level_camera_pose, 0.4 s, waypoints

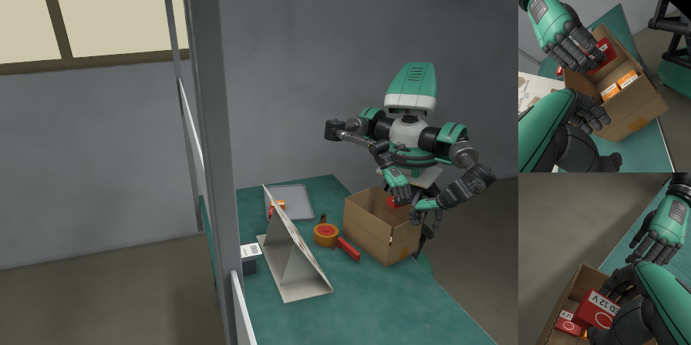R 530 788 1288, 11 99 6, 41 0 -91, 40, tips 15 18 124, 21 73 125, 4 73 125, -12 73 122, -28 71 110. L 572 803 1120, -1 100 0, 51 0 -86, 40, tips 15 -19 124, 21 -74 126, 4 -74 125, -12 -75 121, -27 -77 110. Base. Camera 1021, -2 45 89, 100 5 0
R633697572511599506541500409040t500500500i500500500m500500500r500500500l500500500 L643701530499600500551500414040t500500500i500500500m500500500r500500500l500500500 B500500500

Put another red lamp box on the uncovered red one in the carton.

R636725569510599506550500414025t499515497i500492498m500496499r500497500l500499500 Lm500499500
